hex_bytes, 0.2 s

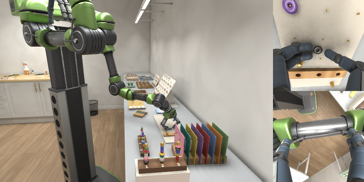R -338 -123 737, 0 100 0, 79 0 -61, 126, tips 0 -75 146, 12 74 147, -12 74 147. L 235 566 993, 9 100 1, 99 -9 8, 23, tips 0 21 130, 12 -20 131, -12 -19 131. Base. Camera 1437, 0 27 96, 100 1 0

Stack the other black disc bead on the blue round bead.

800800800800800800000800800800800800800800800800800800800800800800E6C8007B47FF80084180180083F7FF800800800
